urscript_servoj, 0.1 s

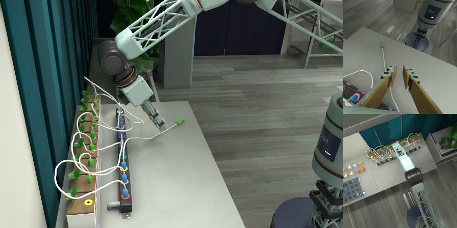R joints -1 59 66 -9 85 -15, 853 -39 930, -50 -16 -85, -32 95 1, 24. Torso joints 133. Base. Camera 1007 1041 1583, -16 -86 -49, -99 16 4
servoj([-0.0152, 1.0358, 1.1515, -0.1526, 1.4870, -0.2607])
rq_move(220)
set_torso([0.133])
set_base([0.000, 0.000, 0.0000])

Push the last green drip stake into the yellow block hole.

servoj([-0.0374, 1.1350, 1.0807, -0.3496, 1.6413, -0.3907])
set_base([0.000, 0.000, -0.0002])
